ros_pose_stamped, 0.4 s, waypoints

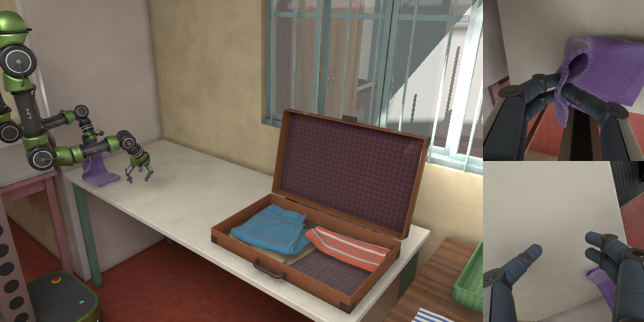R 479 -285 872, 0 30 -95, -87 47 15, 55, tips 0 -37 145, 12 36 147, -12 36 146. L 467 115 892, 0 17 -99, 0 -99 -17, 0, tips 0 6 141, 12 -9 144, -12 -9 144. Base. Camera -509 -1820 1699, 69 61 -39, 66 -75 -2
right_pose: {position: {x: 0.4790, y: -0.2849, z: 0.8718}, orientation: {x: -0.497, y: 0.854, z: 0.133, w: 0.076}}
right_gripper: {position: 0.0554}
right_thumb: {thumb_x: 0.0000, thumb_y: -0.0369, thumb_z: 0.1454}
right_index: {index_x: 0.0115, index_y: 0.0357, index_z: 0.1465}
right_middle: {middle_x: -0.0115, middle_y: 0.0356, middle_z: 0.1464}
left_pose: {position: {x: 0.4668, y: 0.1148, z: 0.8924}, orientation: {x: -0.996, y: -0.001, z: 0.001, w: 0.086}}
left_gripper: {position: 0.0000}
left_thumb: {thumb_x: 0.0000, thumb_y: 0.0064, thumb_z: 0.1413}
left_index: {index_x: 0.0115, index_y: -0.0090, index_z: 0.1442}
left_middle: {middle_x: -0.0115, middle_y: -0.0088, middle_z: 0.1442}
base: {forward: 0.0000, left: 0.0000, turn_left: 0.000}

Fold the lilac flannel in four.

right_pose: {position: {x: 0.4790, y: -0.2850, z: 0.8718}, orientation: {x: -0.497, y: 0.854, z: 0.134, w: 0.077}}
right_gripper: {position: 0.0562}
right_thumb: {thumb_x: 0.0000, thumb_y: -0.0374, thumb_z: 0.1455}
right_middle: {middle_x: -0.0115, middle_y: 0.0360, middle_z: 0.1464}
left_pose: {position: {x: 0.4671, y: 0.1065, z: 0.8933}, orientation: {x: -0.995, y: -0.002, z: 0.000, w: 0.100}}
left_thumb: {thumb_x: 0.0000, thumb_y: -0.0155, thumb_z: 0.1281}
left_index: {index_x: 0.0115, index_y: 0.0102, index_z: 0.1344}
left_middle: {middle_x: -0.0115, middle_y: 0.0099, middle_z: 0.1350}
